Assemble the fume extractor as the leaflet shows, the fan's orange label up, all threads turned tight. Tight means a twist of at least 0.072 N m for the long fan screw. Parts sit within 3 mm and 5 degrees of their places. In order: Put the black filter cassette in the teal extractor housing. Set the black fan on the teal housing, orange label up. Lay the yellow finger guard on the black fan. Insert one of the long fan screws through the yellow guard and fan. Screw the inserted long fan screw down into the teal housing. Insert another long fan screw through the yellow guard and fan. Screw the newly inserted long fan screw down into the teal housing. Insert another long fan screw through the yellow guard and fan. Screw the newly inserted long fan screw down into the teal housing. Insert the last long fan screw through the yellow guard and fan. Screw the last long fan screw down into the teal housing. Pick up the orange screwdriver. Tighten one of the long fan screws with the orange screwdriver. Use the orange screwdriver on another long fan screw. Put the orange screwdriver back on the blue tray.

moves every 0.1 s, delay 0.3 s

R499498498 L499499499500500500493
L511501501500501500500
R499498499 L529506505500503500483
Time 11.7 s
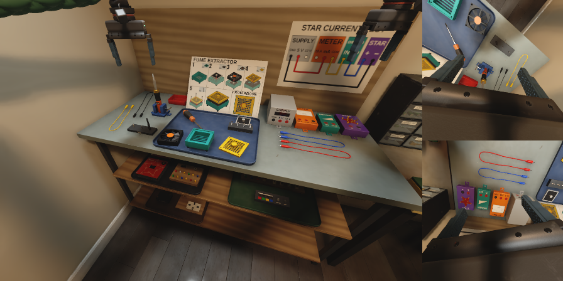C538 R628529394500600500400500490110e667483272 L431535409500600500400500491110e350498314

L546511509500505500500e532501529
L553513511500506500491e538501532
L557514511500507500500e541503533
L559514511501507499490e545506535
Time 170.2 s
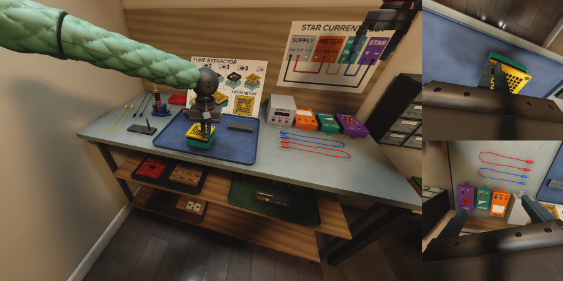C538 R628529394500600500400500490110e666482273 L494596378500600500404500526008e384494335

L499499499500556500500
L499498500500557500500e497520507
L499499499501555500500
L500499499501556500500e499519507
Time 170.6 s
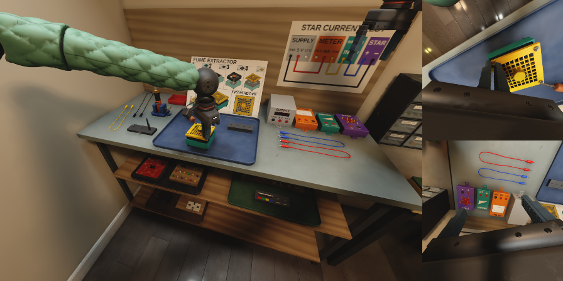C538 R628529394500600500400500490110e666482273 L494596378500600499456501590008e380503337

L500499499500557500500
L499498499499557500500e499518506
L499499499500556500500
L499498499500555500500e500515505
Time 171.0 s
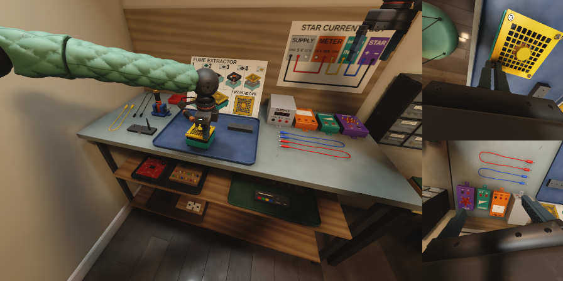C538 R628529394500600500400500490110e666482273 L494596378500600500537500593008e378510339

L499499499500557500500
L499498499500557500500e499514504
L499498499500558499500
L499498499500557500500e500514504
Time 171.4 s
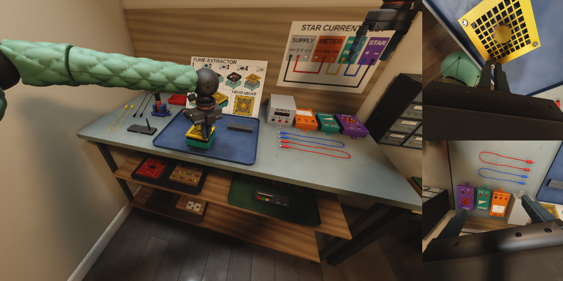C538 R628529394500600500400500490110e666482272 L494596378500600499593501536008e376517340

L500499499500556500500
L500499499500554500510e501512504
L500498499500534500507
hold
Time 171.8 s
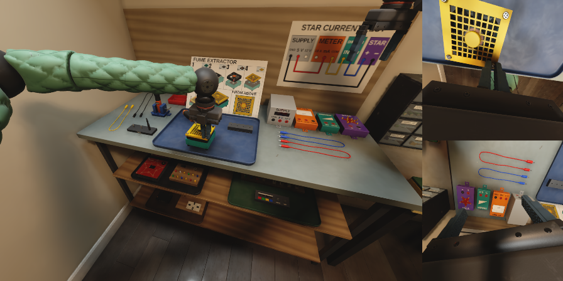C538 R628529394500600500400500490110e666482272 L494596378500600500589500455008e375522341

hold
L499499499
hold
hold
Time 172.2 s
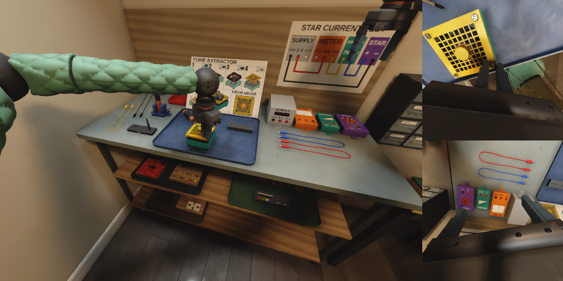C538 R628529394500600500400500490110e666482272 L494596378499600500564500423015e375525342

hold
L499499499500478499500
L499499499501455499500e505495501
L499498499501446500500
L499498499500446500500e507490501
L499499499500446500500
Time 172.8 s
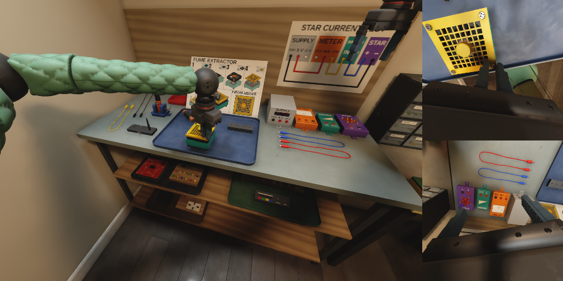C538 R628529394500600500400500490110e666482272 L494596378500600500579500439015e374525342

L499498499500445500500e507491501
L500498498500444500500
L499499499500445500500e508490501
L499498499500445500500
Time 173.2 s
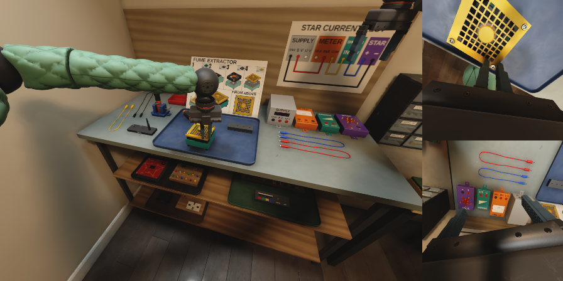C538 R628529394500600500400500490110e666482272 L494596378500600500599500514015e375519341

L499498499500446500500e507489500
L499499499500446500500
L499498499501444500500e509488500
L499499499500445500500e509487500
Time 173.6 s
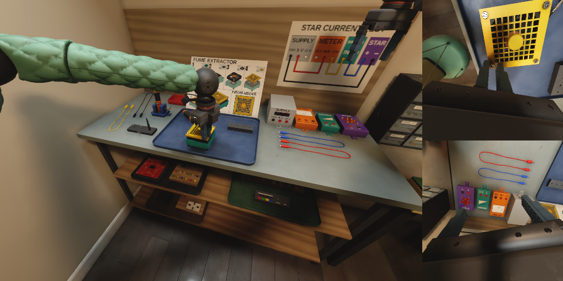C538 R628529394500600500400500490110e666482273 L494596378500600499558501582015e377514340

L499498499500445500500
L500499499500445500500e510488500
L500499498500446500500
L499498499501446500500e511485499
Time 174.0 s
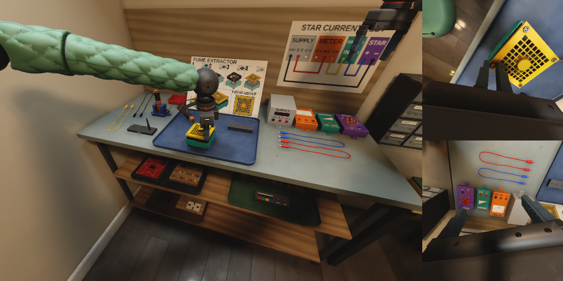C538 R628529394500600500400500490110e666482272 L494596378500600499480500598015e379507338

L498498499501445500500e511484498
L499498499500445499500e513484498
L500499499500446499500
L500498499500445500500e515484499
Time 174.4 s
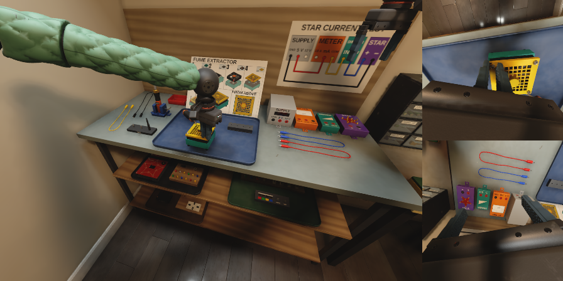C538 R628529394500600500400500490110e666482272 L494596378499600500415500553015e382500337

L499498499500449500500
L499498499500468500500e511491500
L499499499500488500500
hold
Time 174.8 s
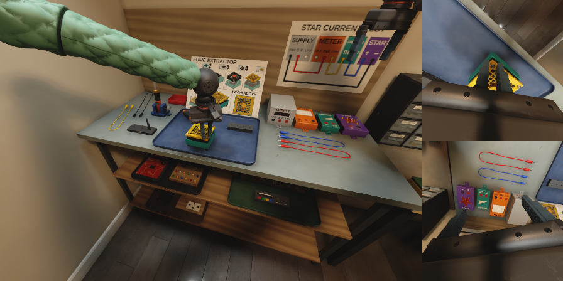C538 R628529394500600500400500490110e666482273 L494596378500600500403500476015e386492334

L499499499500500500493
hold
hold
hold
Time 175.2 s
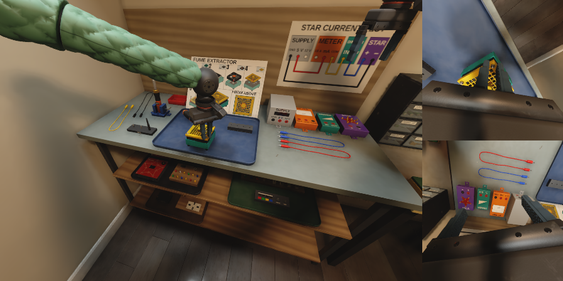C538 R628529394500600500400500490110e666482273 L494596378500600500409500457015e388488333

L499498499500504500500
L499498499500522500500
L499498499500541500497e494520509
L499499499500550499500
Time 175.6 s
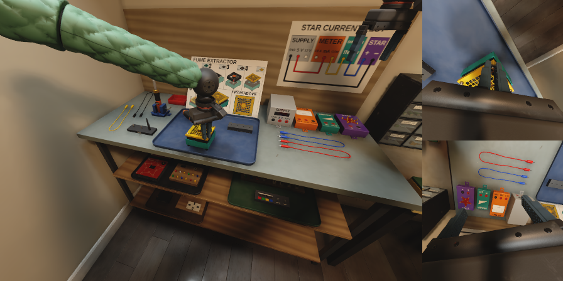C538 R628529394500600500400500490110e666482273 L494596378500600499409500458008e388488333

L499498499500552500500e493523509
L499499499500552500500
L500498499500553500500e496521508
L499499499500551500500
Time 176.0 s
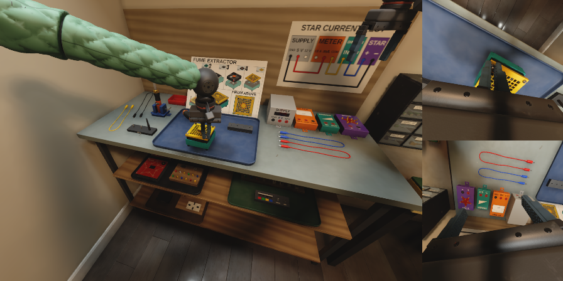C538 R628529394500600500400500490110e666482273 L494596378500600499401500515008e384494335

L499498499500552500500e497519507
L499498499500552500500
L500498499500552500500e498519507
L500499499500551500500e499519507
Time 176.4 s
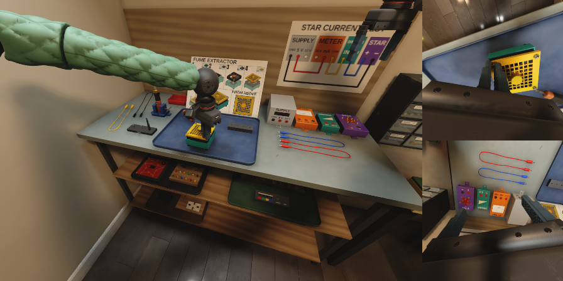C538 R628529394500600500400500490110e666482273 L494596378500600499439500579008e381502337

L500498499500552499500e499517506
L499498499500552500500
L499498499500552500500e500517506
L499499499500551500500
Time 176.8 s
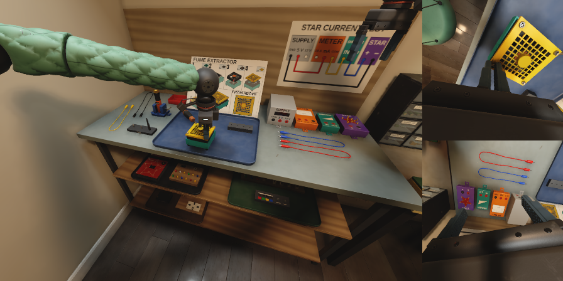C538 R628529394500600500400500490110e666482272 L494596378500600500512500599008e378509339

L499498499500551500500e500516505
L499498499500552500500e501515505
L499498499500552500500e501514505
L500498499500552499500
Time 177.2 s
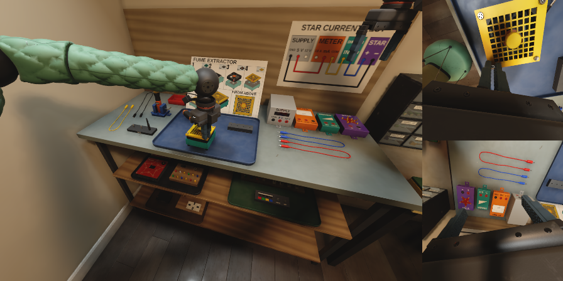C538 R628529394500600500400500490110e666482272 L494596378500600500578501563008e376515340

L500499499500552499500e500514504
L499498499500552500500
L499498499501552500500e502512504
L500499499500552500500
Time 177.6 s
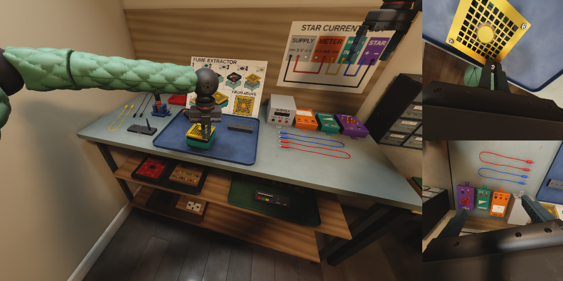C538 R628529394500600500400500490110e666482272 L494596378500600499600500492008e375521341

L500498499500548500507e502512504
L500498499500530500500
L499498498500512500500
hold
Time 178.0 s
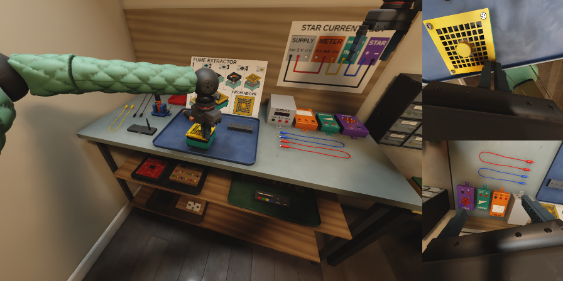C538 R628529394500600500400500490110e666482272 L494596378499600499567500425008e374525342

L499499499
hold
hold
hold
L499492499
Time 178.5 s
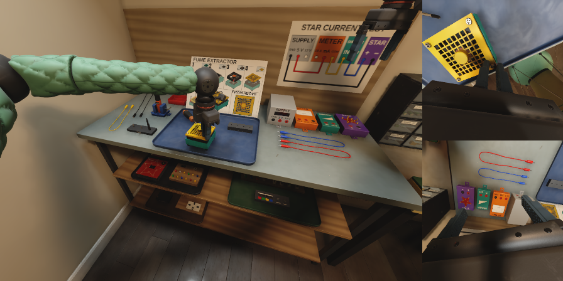C538 R628529394500600500400500490110e666482272 L494596378499600499552500414015e374526342

L499485499
L499483499
L499486498
L500491499
L500496499
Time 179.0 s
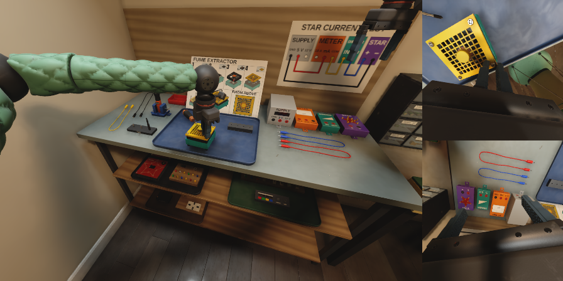C538 R628529394500600500400500490110e666482272 L494593378499600499552500414015e374525342

hold
hold
Le504498502
Le505485499
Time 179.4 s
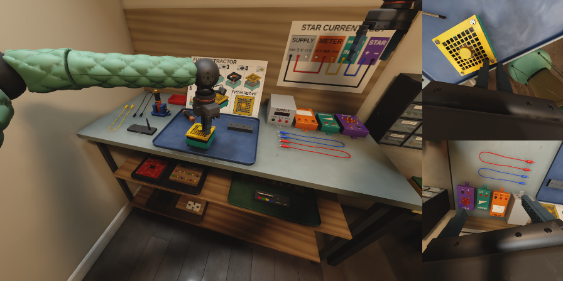C538 R628529394500600500400500490110e666482272 L494589378499600499552500414015e374523341

Le508474497
Le510470496
Le511469495
Le512470495
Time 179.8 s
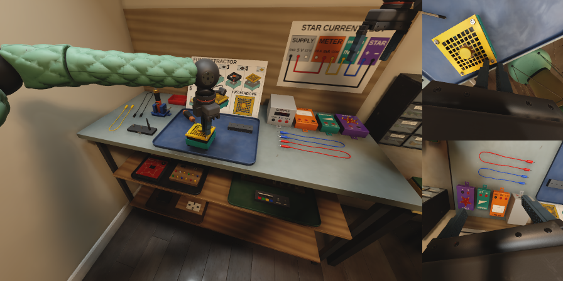C538 R628529394500600500400500490110e666482272 L494590378500600499552500414015e375520341

Le514470495
Le515471495
Le517471494
Le518471494
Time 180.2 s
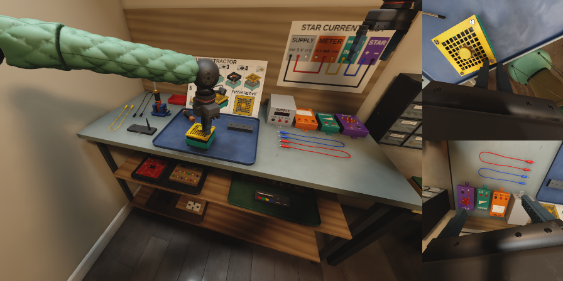C538 R628529394500600500400500490110e666482272 L494590378499600499552500414015e378506337

L499498499e518474494
Le512487498
hold
hold
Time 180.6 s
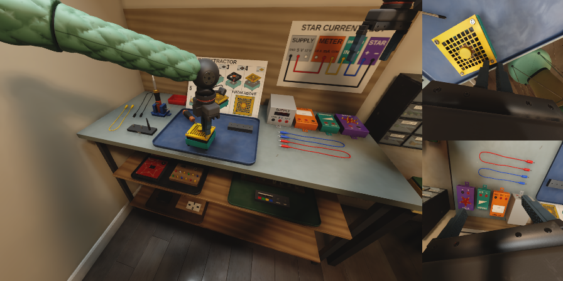C538 R628529394500600500400500490110e666483273 L494590378499600499552500414015e384491333

hold
hold
L494499512499491501504e498520511
L487499528497480502511e498527515
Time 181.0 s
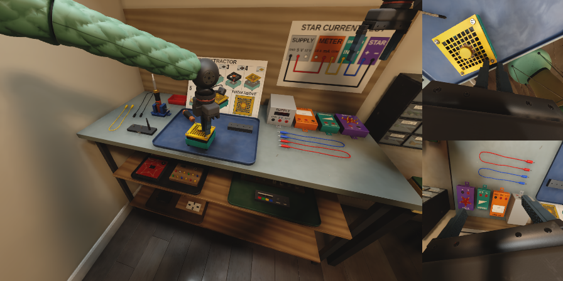C538 R628529394500600500400500490110e666482273 L494589378500600499552500414015e386487332

L480501541494471503500e505520514
L477500548493466504506e514512513
L478500549494464504500e518511514
L478499550494463504506e520513515
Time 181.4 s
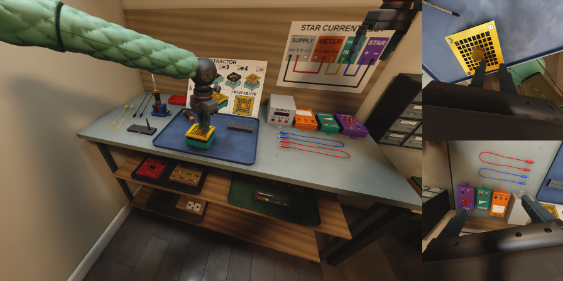C538 R628529394500600500400500490110e666482273 L491590386498600496567498426026e385492334

L478500550493464504500e522517517
L478502551493464503506e523522519
L480506551493464502500e516537522
L481509548493465500505e510546522
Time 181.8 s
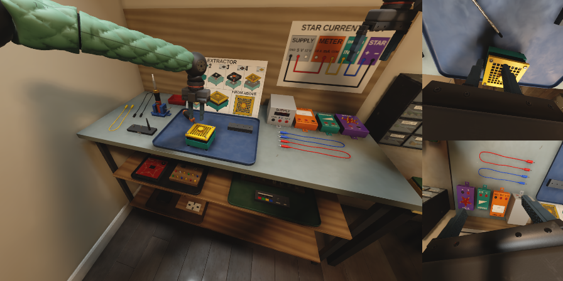C538 R628529394500600500400500490110e666482272 L482590408498599484596498471038e389495338

L481513546494467499500e513544521
L483511542495469499503e515541519
L487508534496475499500e516535516
L491506523497483499500e516526512
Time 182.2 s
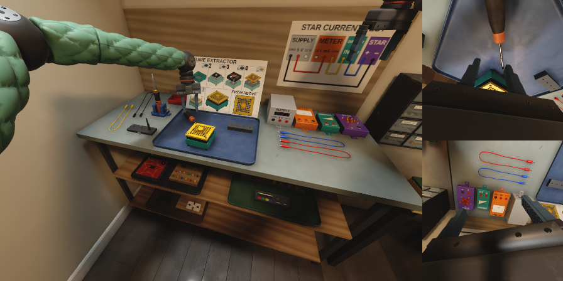C538 R628529394500600500400500490110e666482272 L474594429507596473597499523049e394507345

L495502512499491499500
hold
hold
L500499498500500500500
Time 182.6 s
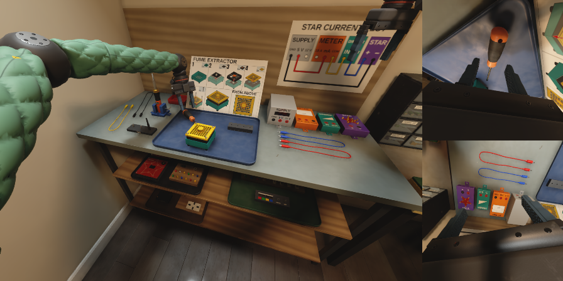C538 R628529393500600500400500490110e667482272 L469598443518594471585501553052e398519349

L500499499
hold
L499500499
L499507499
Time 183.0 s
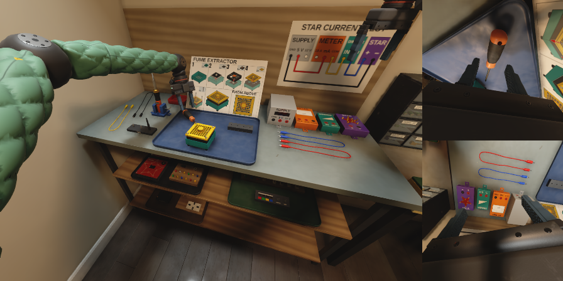C538 R628529393500600500400500490110e667482272 L469598443518594471584500554052e398519350

L499515499
L499519499
L499519499e510517507
L499518499e511516507
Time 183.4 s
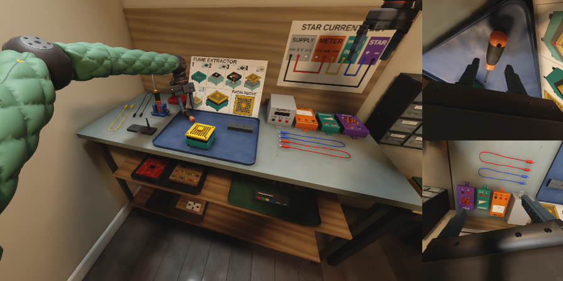C538 R628529393500600500400500490110e666482272 L469600443518594471584500554052e398520350

L500515499e510516506
L500508499e509514505
Le509509504
hold
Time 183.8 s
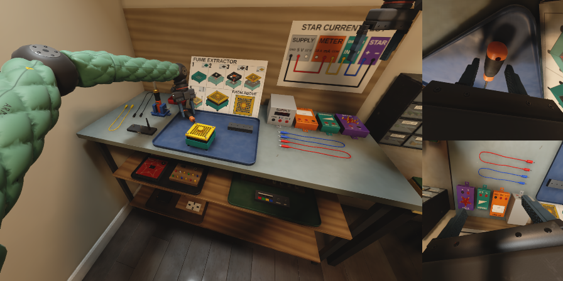C538 R628529393500600500400500490110e667482272 L469609443518594471584500554052e398525351

hold
L499499499500500500460
L499499499500500500460
L499499498500500500460
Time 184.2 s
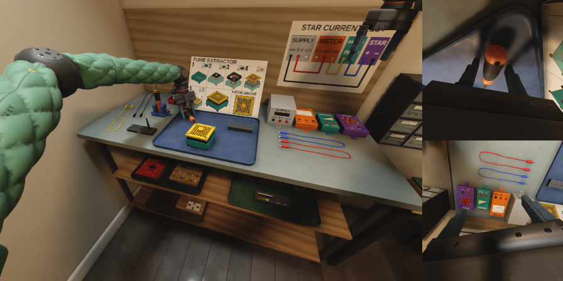C538 R628529393500600500400500490110e667482272 L469610443518594471584500554052e398526351

L499498498500500500490
L499496498500500500490
L499483499500500500490
L499467499501500500500e507492500
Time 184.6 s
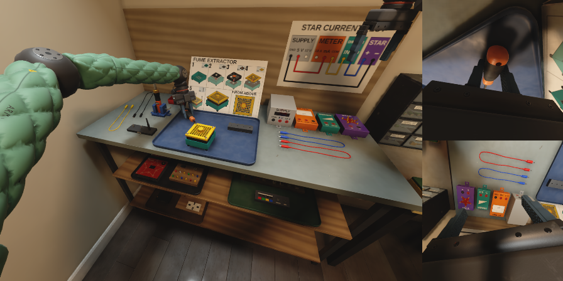C538 R628529393500600500400500490110e667482272 L469610443518594471584500554033e398526351

L500452496504500502500e505477496
L501443492507501504500e503466491
L503438486513502508500e500452484
L504439480520502513500e499441477
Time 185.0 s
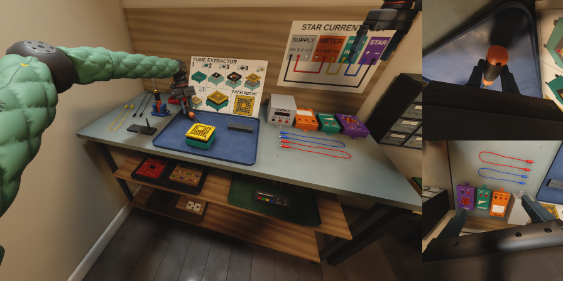C538 R628529393500600500400500490110e667482271 L469602443518595472584500554033e398523350

L506443475526502517500e502433470
L508449473529502518500
L508456473530502518500e507448470
L508461473530502518500e510456473
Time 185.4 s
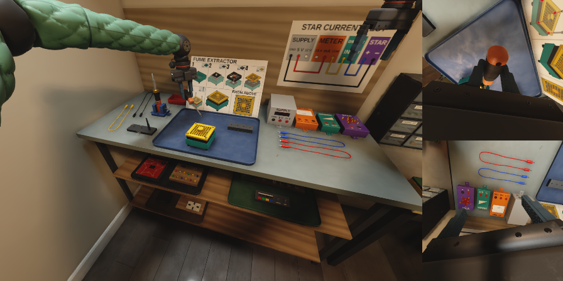C538 R628529393500600500400500490110e667482271 L471577437503600496585500552033e394499341

L508466473530502518500e512466478
L508469472530502518500e518469481
L508475472531502518500e518479489
L509479470531502517500e526481492
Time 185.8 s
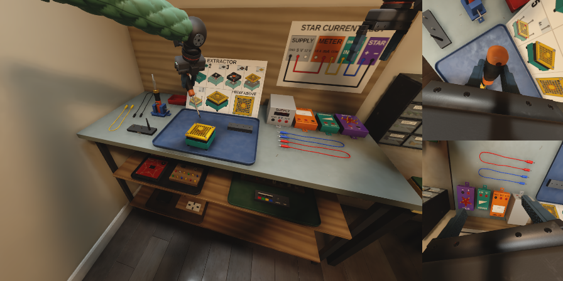C538 R628529394500600500400500490110e666483273 L474559426477589540587500549033e395473326

L510490468526503514500
L512498466521503511500
L508509475512501506500
L502516487504500502500
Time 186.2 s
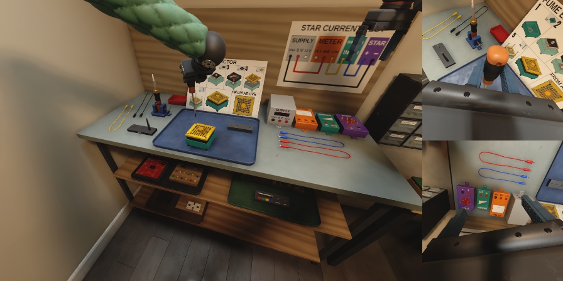C538 R628529394500600500400500490110e666482273 L478550414461554574589500546033e401460318

L499513496
L498504499500500500500
hold
hold
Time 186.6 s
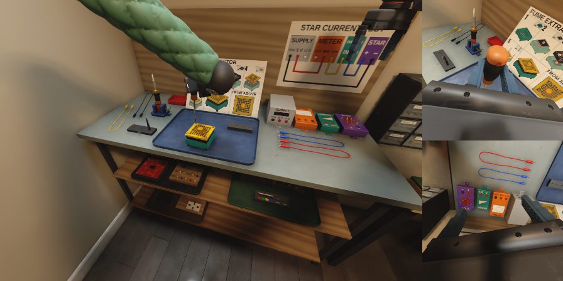C538 R627529394500600500400500490110e666482273 L481554405459539582590500545033e410457317

L500498498
hold
L498500500
L498501501500500499500
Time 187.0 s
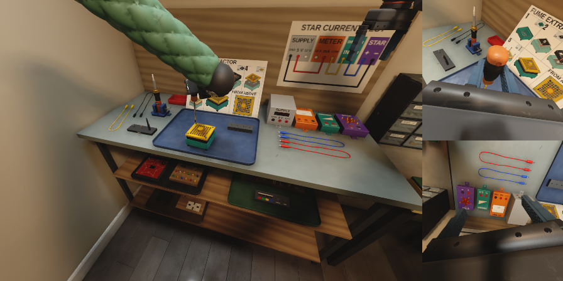C538 R628529394500600500400500490110e666482273 L481555405459539582590500545033e411457317

L498502503500500498500
L498503504
L498504503
L499505500e509505508
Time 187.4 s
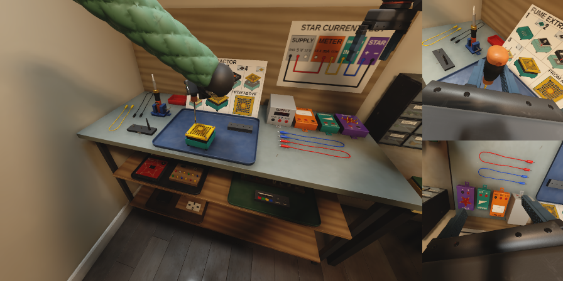C538 R628529394500600500400500490110e666482273 L481555406459540582590499545033e410458318

L500503499500504500500e498508508
L500503499500510500500e475519510
L499503500499515499500e463522507
L499503500499517499500
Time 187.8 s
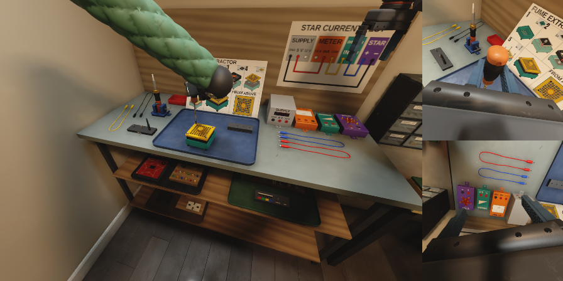C538 R628529394500600500400500490110e666482273 L481557407460539583590499544033e411459319

L500502499499518500500
L502502499499518501500e468516500
L502502499499517501500e461526504
L501502499499518501500e459528503
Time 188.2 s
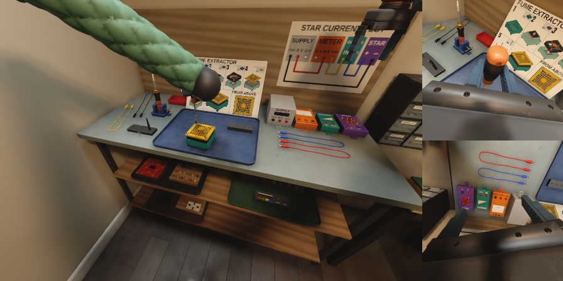C538 R627529394500600500400500490110e666482273 L482557407479539589597498524033e398464319

L500502499499514500500
hold
L500497498
L500488498
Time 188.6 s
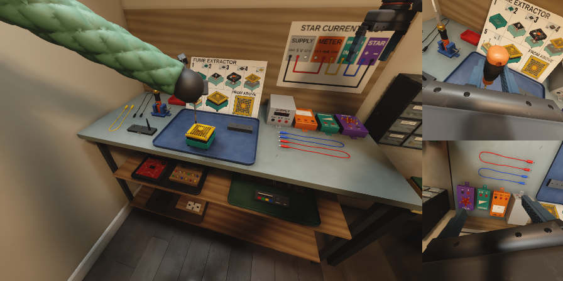C538 R628529394500600500400500490110e666482273 L482558408500539592600499500033e382471318

L497484492499494500500
L491487481500482500500
L488494473501473500500e542484509
L489498471501469500500e549486512
